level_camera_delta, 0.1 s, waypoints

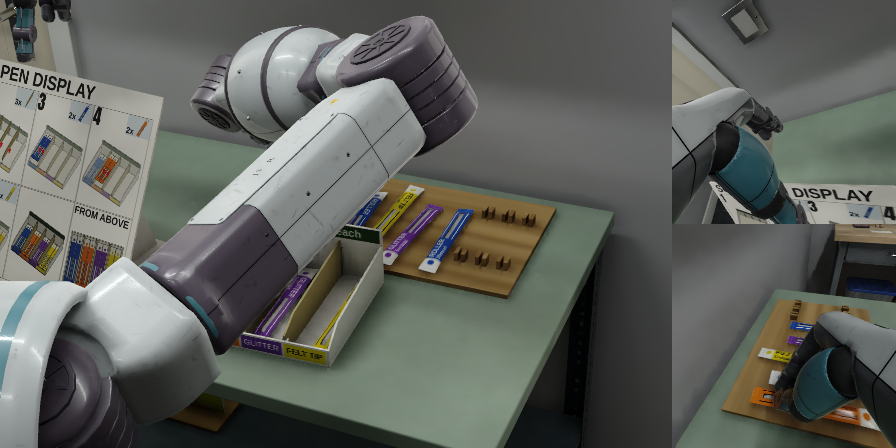R -18 813 1463, 22 87 45, 89 1 -46, 0, tips 21 49 153, 25 66 155, 9 54 85. L -421 531 1416, 0 100 0, -9 0 -100, 119, tips 22 14 152, 30 -130 154, 6 -130 154. Base. Camera 852, -3 52 86, 100 5 0

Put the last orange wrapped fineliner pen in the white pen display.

R500507500500499500501t500504499i500497499m500500500 L500500500 B500501500
